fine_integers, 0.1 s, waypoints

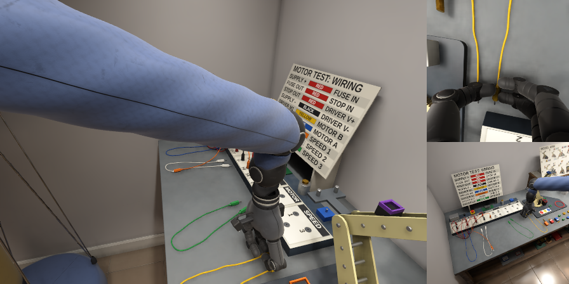R 801 -549 5, 2 -8 -100, 5 100 -8, 3, tips 0 -15 159, 15 9 160, -15 11 160. Base. Camera 543 -840 538, 34 81 -47, 92 -39 0
80149,-54941,517,799,31146,-1298,264,0,-1509,15864,1517,905,15972,-1517,1105,16026,0,0,0

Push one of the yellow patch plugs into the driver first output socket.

80100,-54899,37,789,31162,-1176,0,0,-445,15318,1517,201,15623,-1517,210,15582,-12,-2,0
